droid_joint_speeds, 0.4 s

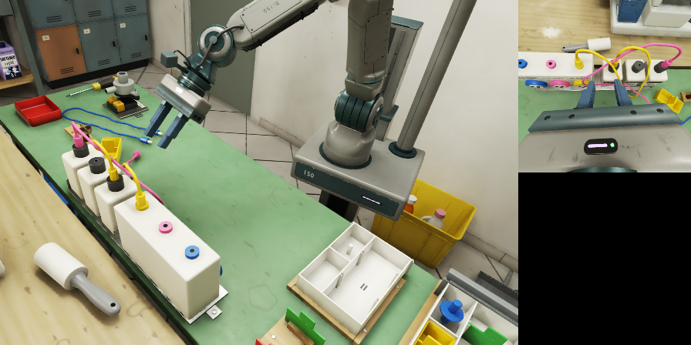R joints 4 15 -34 111 -128 -24 111, 561 -289 1082, 63 -22 -74, -18 -97 14, 35. Torso joints 493. Camera 1013 182 1502, -70 -35 -62, -51 86 9

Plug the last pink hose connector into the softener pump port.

[0.34, 0.30, -0.06, -0.49, -0.54, -0.75, -0.13, 0.68, 0.001]
